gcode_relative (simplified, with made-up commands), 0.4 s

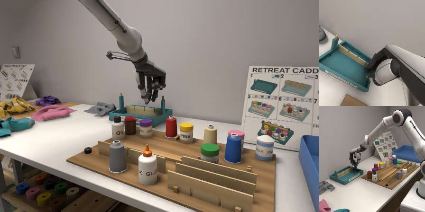R 787 -177 121, 10 -1 -99, 99 -8 10, 17, tips 21 47 176, 34 85 178, 9 86 178, -14 58 90, -31 56 82. Base. Camera -17 -573 298, 89 38 -23, 39 -92 -1

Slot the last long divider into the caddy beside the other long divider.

G91 G1 X-84.5 Y-33.9 Z-3.3 A-0.2 B0.2 C-0.7 S16.6
M100 (ring) 0.0 -0.2 2.9
M100 (little) -0.1 -0.2 1.0
